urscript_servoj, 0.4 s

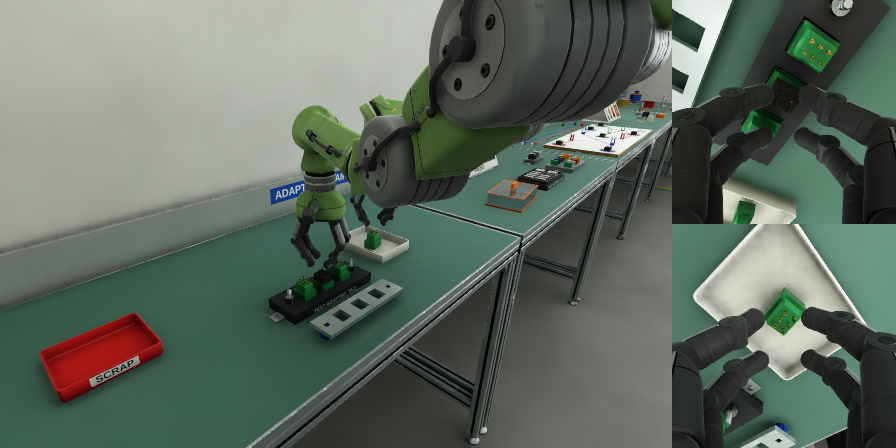R joints 5 21 20 50 144 111 -92, 585 -245 86, 0 0 -100, -63 -77 0, 26, tips 18 -21 147, 18 21 147, -18 21 147, -18 -21 146. L joints -24 14 25 53 143 114 16, 523 -3 86, 0 0 -100, 87 49 -1, 17, tips 18 18 145, 18 -15 145, -18 -16 145, -18 16 145. Torso joints 842. Base. Camera 13 479 459, 64 -66 -39, -72 -70 0
servoj([0.0942, 0.3635, 0.3540, 0.8769, 2.5149, 1.9378, -1.6096]) # right
rq_move(203) # right
set_thumb([0.018, -0.021, 0.147]) # right
set_index([0.018, 0.021, 0.147]) # right
set_middle([-0.018, 0.021, 0.147]) # right
set_ring([-0.018, -0.021, 0.146]) # right
servoj([-0.4233, 0.2520, 0.4393, 0.9331, 2.4911, 1.9880, 0.2832]) # left
rq_move(220) # left
set_thumb([0.018, 0.018, 0.145]) # left
set_index([0.018, -0.015, 0.145]) # left
set_middle([-0.018, -0.016, 0.145]) # left
set_ring([-0.018, 0.016, 0.145]) # left
set_torso([0.842])
set_base([0.000, 0.000, 0.0000])

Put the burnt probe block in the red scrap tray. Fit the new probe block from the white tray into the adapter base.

servoj([0.0945, 0.3713, 0.3420, 0.8689, 2.5235, 1.9211, -1.6013]) # right
set_thumb([0.018, -0.021, 0.146]) # right
set_ring([-0.018, -0.021, 0.147]) # right
servoj([-0.4242, 0.2535, 0.4313, 0.9312, 2.4979, 1.9740, 0.2885]) # left
rq_move(210) # left
set_thumb([0.018, 0.019, 0.147]) # left
set_index([0.018, -0.019, 0.146]) # left
set_middle([-0.018, -0.020, 0.146]) # left
set_ring([-0.018, 0.019, 0.146]) # left
set_base([0.000, 0.000, -0.0001])
